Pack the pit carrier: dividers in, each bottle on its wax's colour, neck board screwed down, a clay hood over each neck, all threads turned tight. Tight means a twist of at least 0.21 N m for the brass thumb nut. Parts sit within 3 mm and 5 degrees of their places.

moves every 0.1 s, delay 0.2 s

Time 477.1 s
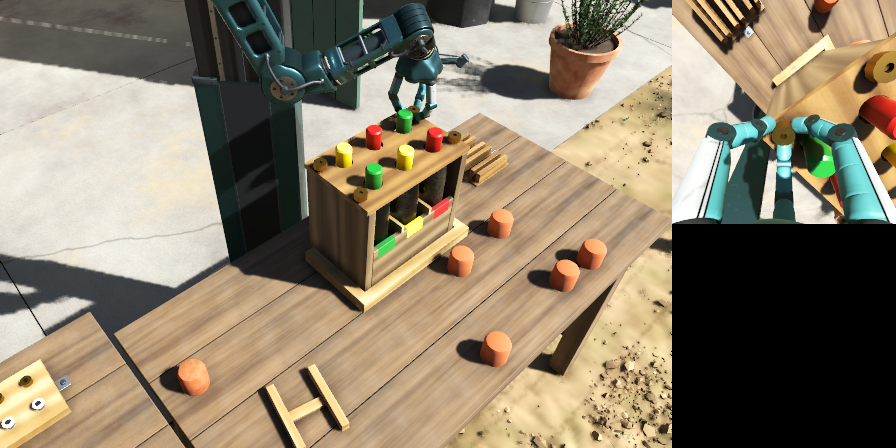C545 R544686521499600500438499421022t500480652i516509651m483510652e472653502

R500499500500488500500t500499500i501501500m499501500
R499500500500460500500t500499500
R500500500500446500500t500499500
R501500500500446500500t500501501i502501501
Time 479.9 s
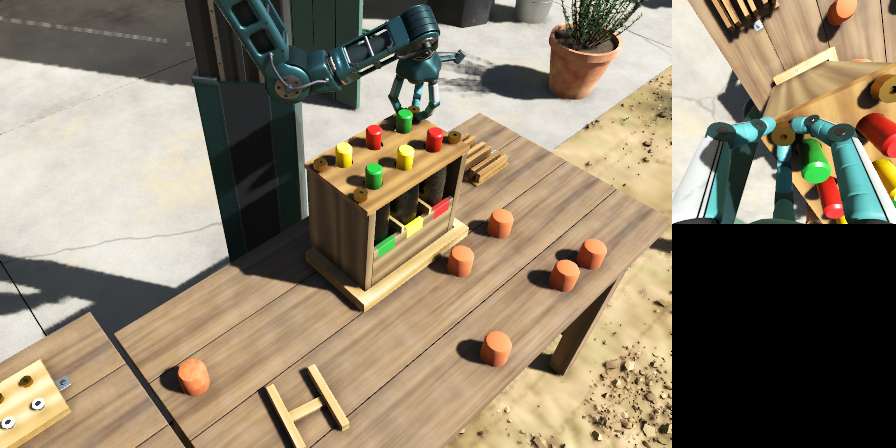C545 R544686521500600500455500411022t500479651i516509651m483510651e474652501

R500499501500521499500t500500499i500500499m499500500
R500499500500489500500t500499500i501500500m499501500
R500500500500460500500t500499500
R500500500500446500500
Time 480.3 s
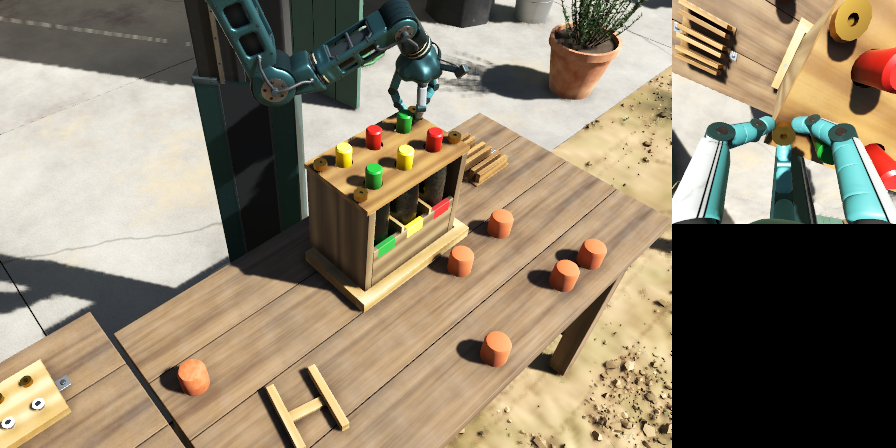C545 R544686521500600500421500439025t500479651i517510651m482510652e471653502

R500500500500446500500t500500501i502501501m499501501
R501499500500460500500i499499500m502499500
R501500500500480500500t500504499i493496497m507496497
R500500500500512500500t500509496i487492494m513492494
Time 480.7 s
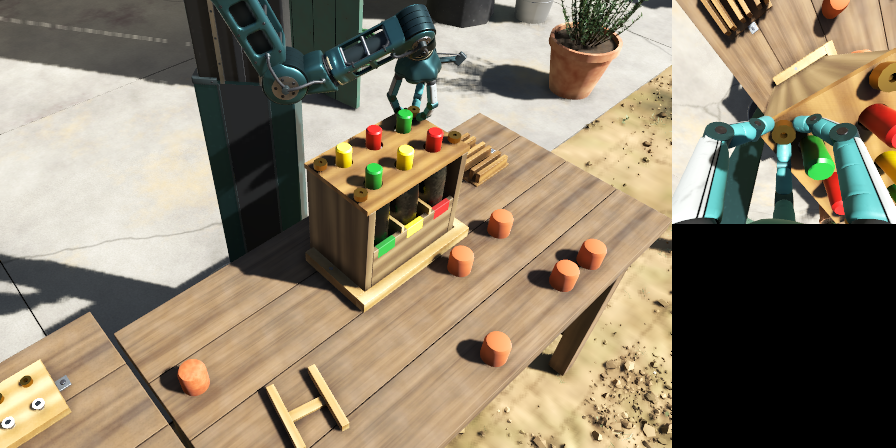C545 R544686521500600500481500402027t500478652i519511652m481511652e479650501

R499500500500541500500t500507497i491495496m509495496
R499499500500555500500t500505498i493496497
R499499500501554500500t500504499i495497498m506496497
R500499501501540499500t500501499i498499499m502499499
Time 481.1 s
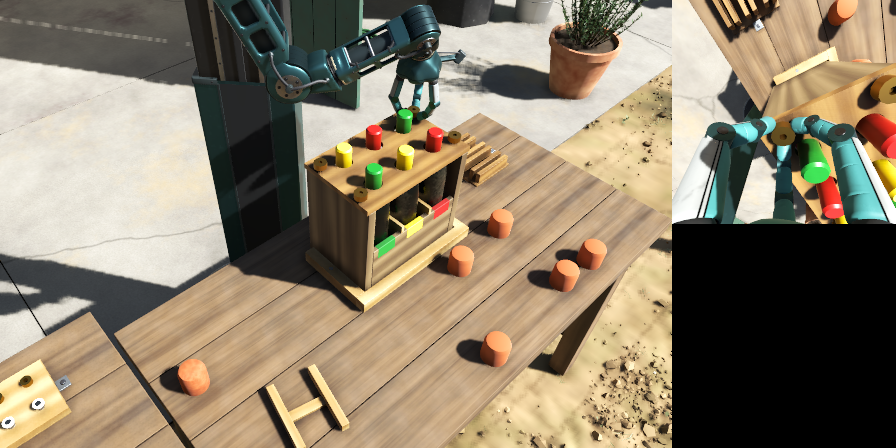C545 R544686521500600499455499411022t500480651i516509651m483510652e474652501

R500499501500521499500t500500499i500500499m499500500
R500499501499489499500t500499500i501500500m499501500
R500500500499460500500t500499500
R500500500500446500500t500499500
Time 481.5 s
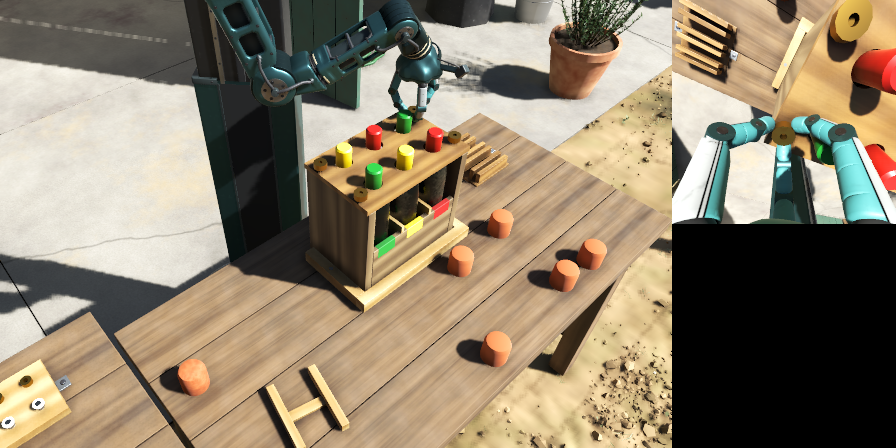C545 R544686521500600500421500439025t500479651i517510651m482510652e470653502

R500500500501446500500t500500501i502501501m501499501
R501500500501460500500i498499499m502499499
R501500500500480500500t500505499i492495497m507496497
R500500500500513500500t500510496i486492494m513493494
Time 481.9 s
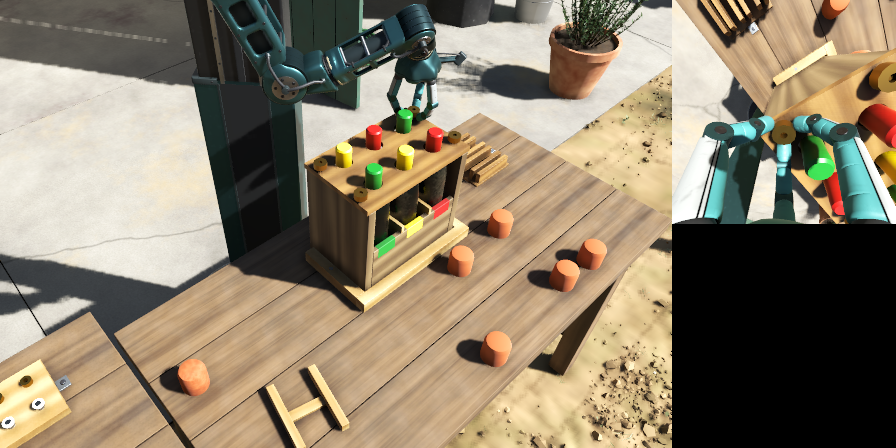C545 R544686521500600500481500402027t500478652i519511652m482511652e479650501

R500499500500541500500t500506497i492495496m509495496
R499499500500554500500i493496497
R499499500500554500500t500503499i495497498m506496497
R499499501500541499500t500501499i498499499m502499499
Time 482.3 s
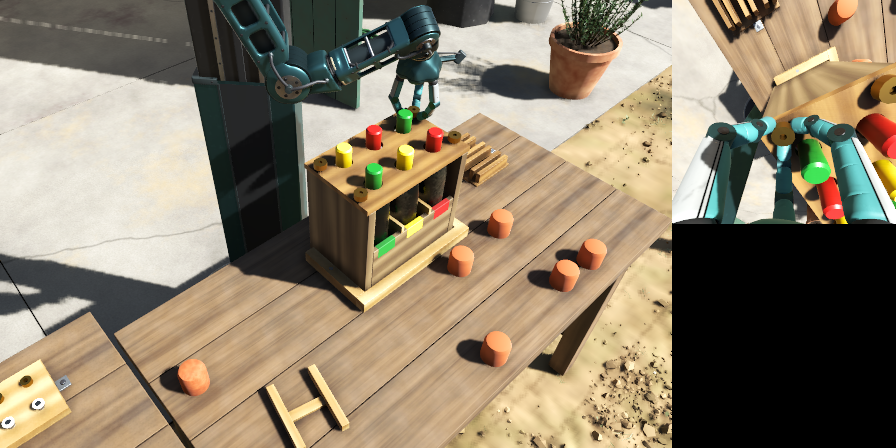C545 R545686521500600500455500411022t500480651i516509651m483510652e474652501

R500499501500521499500t500500501i500500499m499500500
R500499501500488500500t500499500i501500500m499501500
R500499500500460500500t500498500i501501500m498501500
R500500500500446500500
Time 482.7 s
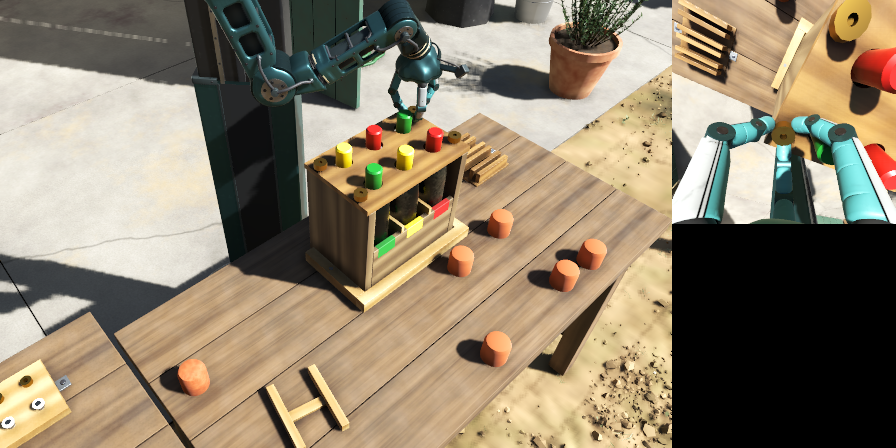C545 R544686521500600500421500439024t500479652i517510651m482510652e471653502

R500500500500446500500t500502501i502501501m501499501
R501500500500460500500t500503500i497498499m504498499
R501500500500480500500t500507498i491495496m510495496
R500500500500513500500t500510495i486492493m513492493
